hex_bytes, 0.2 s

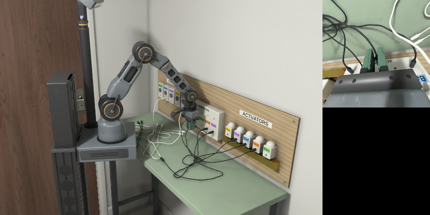R 159 715 1614, 6 100 4, -52 0 85, 12. Base. Camera 837, 0 35 94, 100 0 0

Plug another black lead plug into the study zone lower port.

714800811800800800FFF800800800
